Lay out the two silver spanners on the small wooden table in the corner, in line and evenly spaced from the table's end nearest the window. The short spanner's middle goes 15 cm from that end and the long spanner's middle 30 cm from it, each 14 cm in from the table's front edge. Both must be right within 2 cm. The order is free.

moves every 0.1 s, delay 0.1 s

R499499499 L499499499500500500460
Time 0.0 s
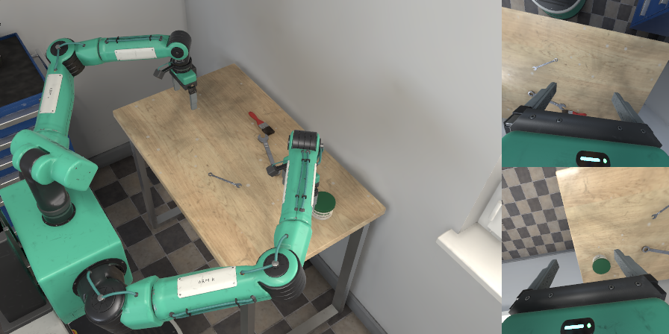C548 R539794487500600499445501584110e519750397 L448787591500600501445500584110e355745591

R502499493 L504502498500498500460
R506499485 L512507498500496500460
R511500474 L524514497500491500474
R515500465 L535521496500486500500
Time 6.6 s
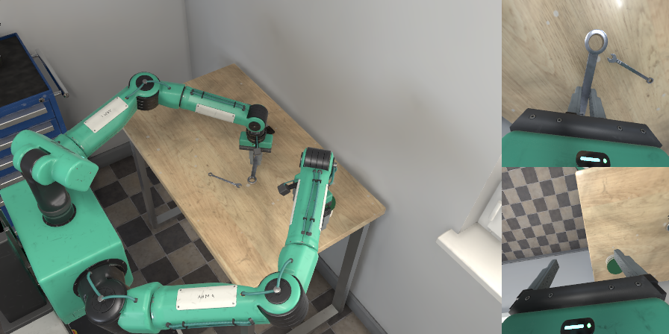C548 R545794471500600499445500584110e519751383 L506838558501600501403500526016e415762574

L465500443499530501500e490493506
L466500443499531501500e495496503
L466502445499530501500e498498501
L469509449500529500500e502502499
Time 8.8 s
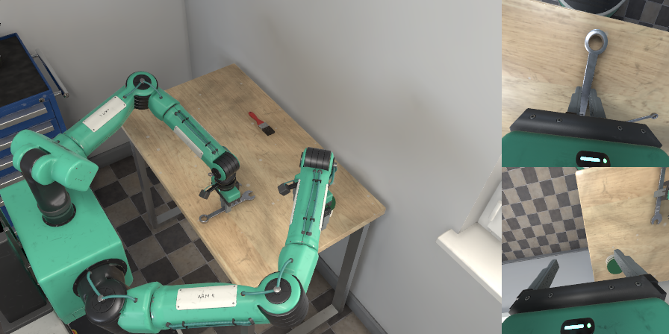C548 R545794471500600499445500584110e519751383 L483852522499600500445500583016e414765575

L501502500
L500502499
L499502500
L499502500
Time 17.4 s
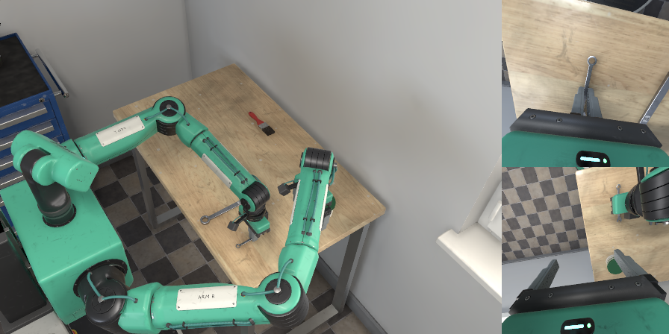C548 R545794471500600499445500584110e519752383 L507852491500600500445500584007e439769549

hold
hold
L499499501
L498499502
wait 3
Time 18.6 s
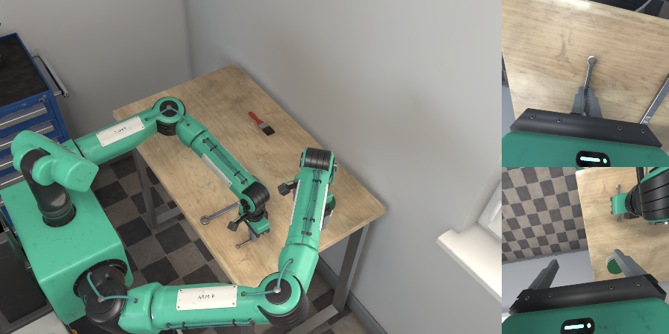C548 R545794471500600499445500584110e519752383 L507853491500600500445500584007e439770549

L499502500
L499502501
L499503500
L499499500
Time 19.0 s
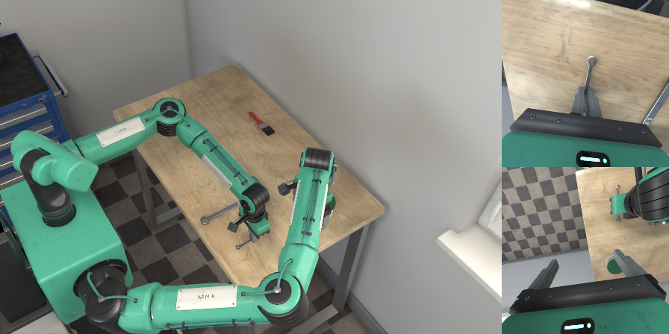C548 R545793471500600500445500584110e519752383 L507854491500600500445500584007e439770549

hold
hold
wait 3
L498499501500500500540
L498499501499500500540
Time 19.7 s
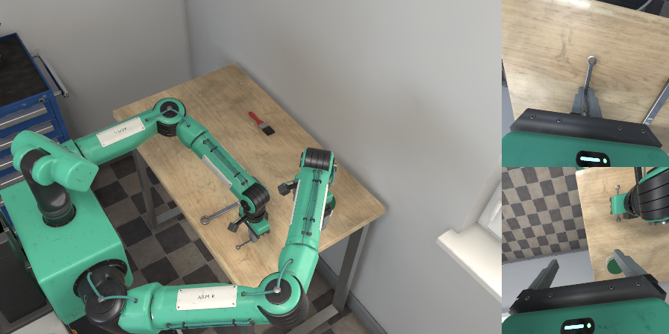C548 R545794471500600499445500584110e519752383 L507854491500600500445500584007e439770549

L499499501499500500535
L499499500
hold
hold
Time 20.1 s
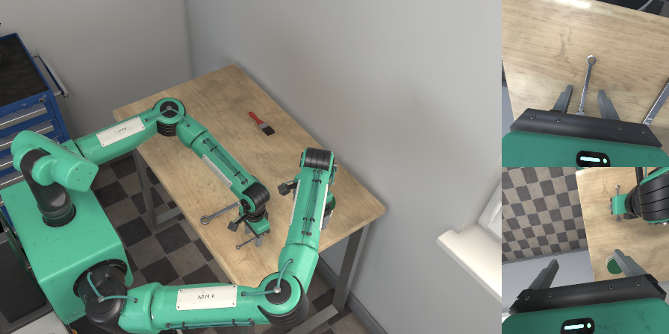C548 R545794471500600499445500584110e519752383 L507854492500600499445501584050e439770549

L499496500
L499489500
L498478502
L495464505
L492456510e490474509
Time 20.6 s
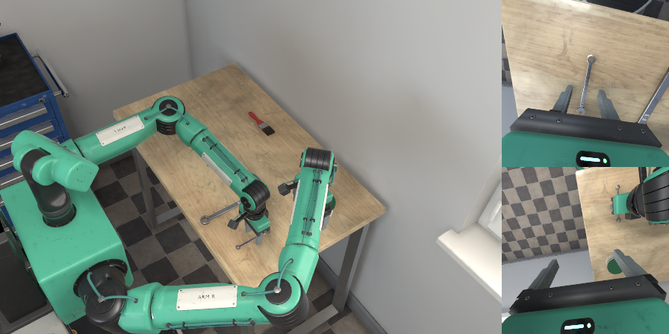C548 R546794471500600499445500584110e519752383 L507847492500600499445501584050e437766551

L489456515e486473513
L487463518e485481515
L489474516
L492486511
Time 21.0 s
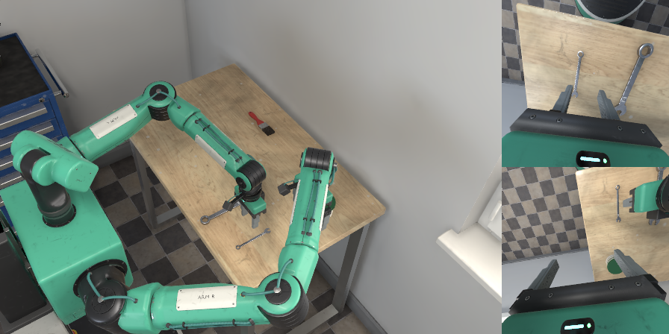C548 R545794471500600500445500584110e519752383 L503831498500600499445501584050e431757557

L496494505
hold
L499499500
hold
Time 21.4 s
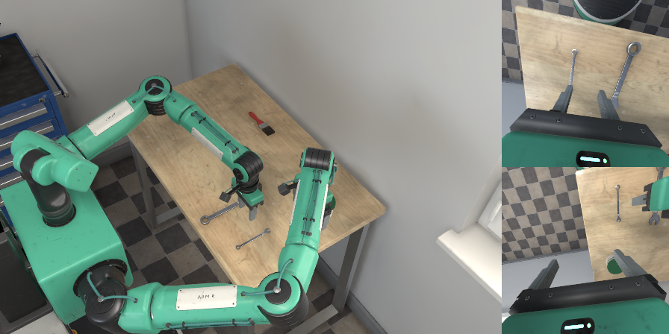C548 R546794471500600499445500584110e519752383 L502829500500600499445501584050e430756558

hold
hold
hold
hold
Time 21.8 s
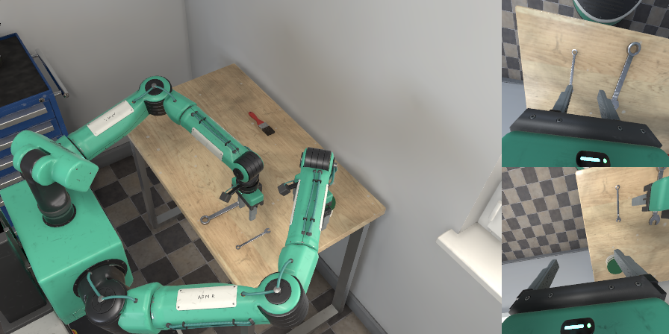C548 R545794471500600499445500584110e519752383 L501829500500600499445501584050e430756558

hold
hold
hold
hold
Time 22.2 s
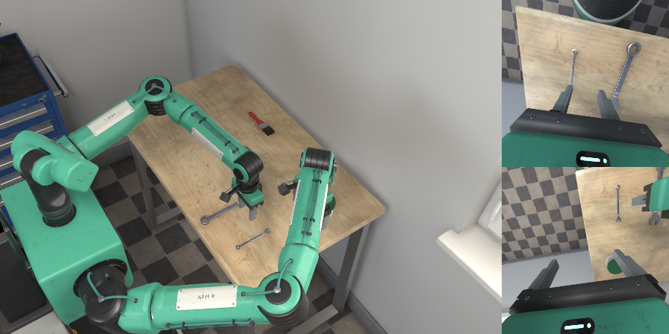C548 R545794471500600499445500584110e519752383 L502829500500600499445501584050e430756558

done
